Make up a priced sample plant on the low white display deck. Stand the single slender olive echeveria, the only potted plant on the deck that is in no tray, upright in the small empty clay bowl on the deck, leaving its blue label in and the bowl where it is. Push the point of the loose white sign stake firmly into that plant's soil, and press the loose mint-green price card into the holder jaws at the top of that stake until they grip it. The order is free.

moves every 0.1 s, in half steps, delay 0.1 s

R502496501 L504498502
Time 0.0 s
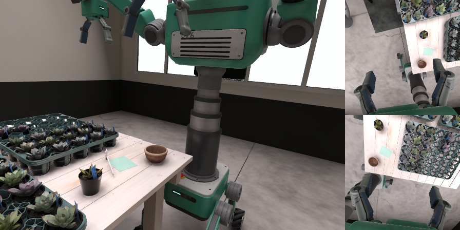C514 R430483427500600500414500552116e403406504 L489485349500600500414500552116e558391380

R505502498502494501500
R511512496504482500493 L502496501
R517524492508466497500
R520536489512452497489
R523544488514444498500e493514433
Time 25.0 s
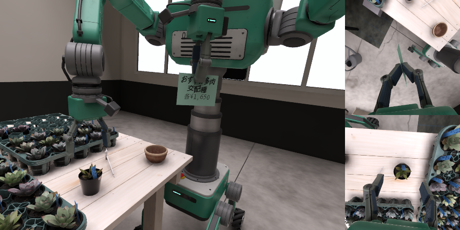C514 R450553363500600501435500424082e441434419 L514503357500600500476500597001e595433337

R499496502
R499498502
R499508502 L499496502
R501522503497502501497
R500544504497504501497
R500560504500506500497
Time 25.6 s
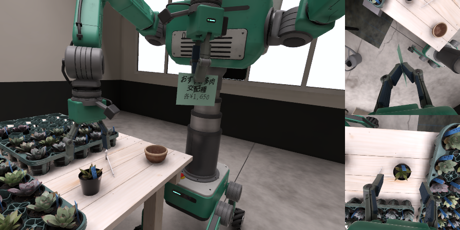C514 R450556363500600500435500424082e442438418 L514503357500600500476500597001e595433337

R501560503
R499548502
R499532502
R499520502
R499508502
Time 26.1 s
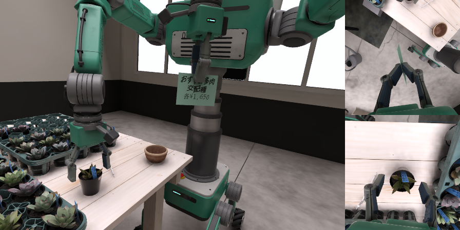C514 R450570364500600500433500426079e443449415 L514503357500600500476500597001e595433337

hold
hold
R501498503498500499475
hold
hold
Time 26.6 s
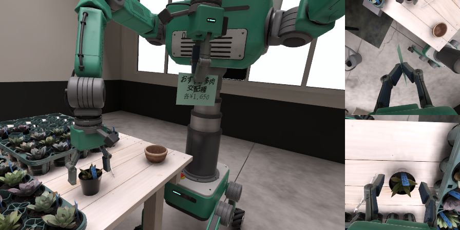C514 R450571364500600500433500426079e443449415 L514503357500600500476500597001e595433337

R499496502
hold
hold
hold
hold
Re490512502
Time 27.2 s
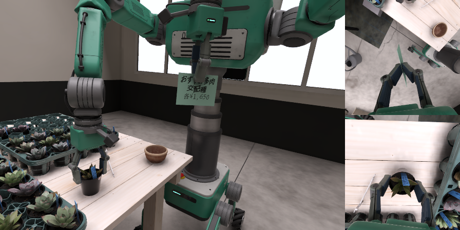C514 R450571364500600500433500426056e442449415 L514503357500600500476500597001e595433337

Re471520511
Re460528515
Re459528518
Re459536518
Re460538521
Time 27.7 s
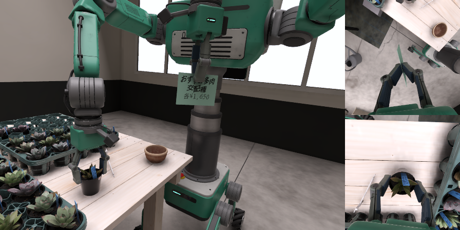C514 R450571363500600500433500426056e433454419 L514503357500600500476500597001e595433337

Re462540520
R499484502
R499468502
R503442503
R506418507500502500500
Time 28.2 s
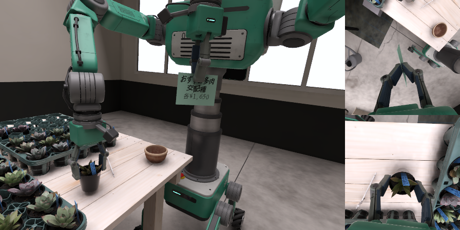C514 R450565364500600500433500426056e427453423 L514503357500600500476500597001e595433337

R518418524500512500500e492434514
R537438548500524500500e496438514
R551466565500532500500
R560490576502536501500
R563500579502538501500
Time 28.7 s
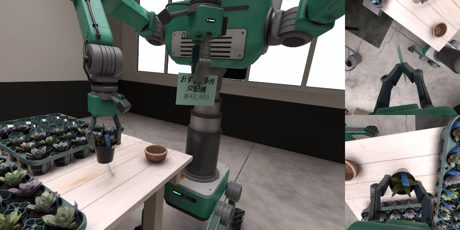C514 R460552377500600499418499443056e430434425 L514503358500600500476500597001e595433337

R561500578501538498500e543462487
R560500580501540498500e551464486
R561500578500540500500e566464482
R563500579500540500500e570472482
R561500578502540501500e567480484
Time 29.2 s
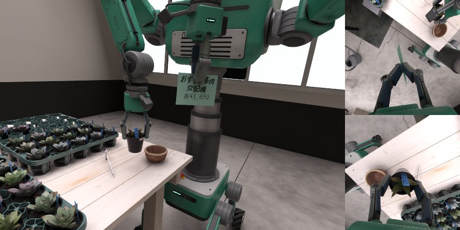C514 R477553398499600499403499476056e448422420 L514503357500600500476500597001e594433337

R555502576503538499500e538496489
R550500569501534498500e498516495
R538500552501526498500e482522496
R524500533500518500500e489516495
R512498517e497508497
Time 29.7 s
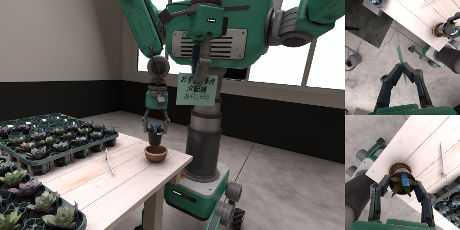C514 R489554413499600500400499502056e452424419 L514503357500600500476500597001e594433337

R507498510e498504499
Re500502500
hold
hold
R498508504
R498520504500502500500
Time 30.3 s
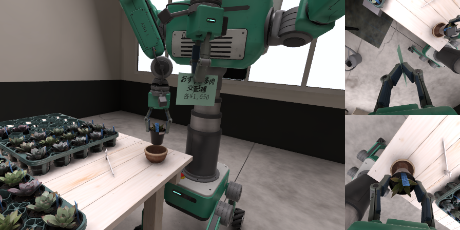C514 R490554413499600500400499503056e452425418 L514503357500600500476500597001e594433337

R498538504
R498552504
R498552504498500499500
R499538502
R499526502
